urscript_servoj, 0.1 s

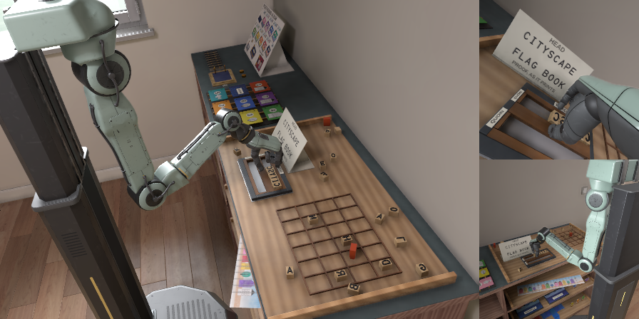R joints -26 -3 118 -16 -81 25, 511 167 887, 0 0 -100, 100 -2 0, 24, tips 19 27 148, 19 87 150, 9 53 79, -13 51 70. Torso joints 704. Base. Camera 280 -1024 1802, 9 81 -58, 98 -19 -12
servoj([-0.4531, -0.0557, 2.0521, -0.2810, -1.4111, 0.4302])
rq_move(201)
set_thumb([0.019, 0.027, 0.148])
set_index([0.019, 0.087, 0.150])
set_middle([0.009, 0.053, 0.079])
set_ring([-0.013, 0.051, 0.070])
set_torso([0.704])
set_base([0.000, 0.000, 0.0000])

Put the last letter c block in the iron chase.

servoj([-0.4314, -0.0395, 2.0838, -0.2621, -1.4500, 0.3905])
rq_move(178)
set_thumb([0.019, 0.021, 0.148])
set_index([0.019, 0.092, 0.150])
set_middle([0.008, 0.053, 0.086])
set_ring([-0.013, 0.050, 0.077])
set_base([0.000, 0.000, -0.0003])
